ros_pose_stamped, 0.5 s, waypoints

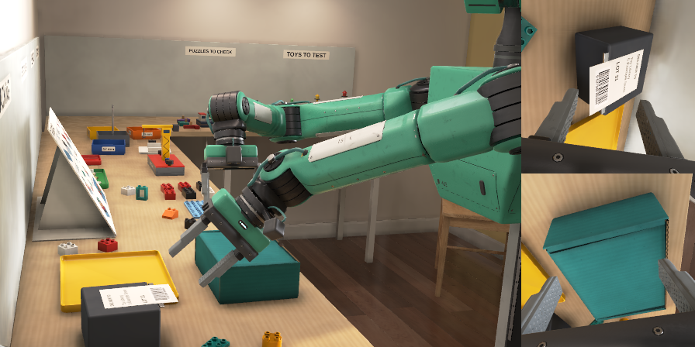R 607 -152 139, 2 37 -93, -100 7 0, 100. L 763 191 130, 72 -10 -68, 68 -8 73, 61. Base. Camera 959 1168 495, -29 -93 -21, -96 29 4
right_pose: {position: {x: 0.6066, y: -0.1522, z: 0.1391}, orientation: {x: -0.669, y: 0.719, z: 0.130, w: 0.138}}
right_gripper: {position: 0.1001}
left_pose: {position: {x: 0.7628, y: 0.1910, z: 0.1296}, orientation: {x: 0.687, y: 0.608, z: 0.261, w: 0.300}}
left_gripper: {position: 0.0608}
base: {forward: 0.0000, left: 0.0000, turn_left: 0.000}

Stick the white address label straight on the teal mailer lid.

right_pose: {position: {x: 0.6067, y: -0.1516, z: 0.1391}, orientation: {x: -0.669, y: 0.719, z: 0.130, w: 0.138}}
left_pose: {position: {x: 0.7649, y: 0.1984, z: 0.0879}, orientation: {x: 0.646, y: 0.461, z: 0.310, w: 0.523}}
left_gripper: {position: 0.0336}
base: {forward: 0.0001, left: -0.0001, turn_left: 0.000}
